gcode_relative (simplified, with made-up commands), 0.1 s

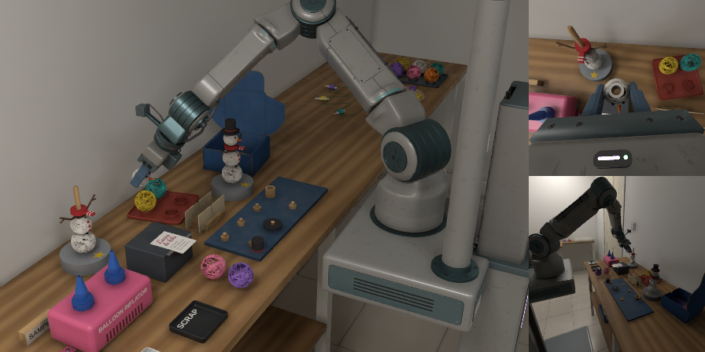R 652 156 210, 58 10 -81, 16 -99 0, 40. Base. Camera -260 1284 952, 41 -79 -46, -89 -46 -1

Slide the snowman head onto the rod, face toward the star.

G91 G1 X16.6 Y13.9 Z10.7 A0.1 B0.1 C-2.1 S37.1
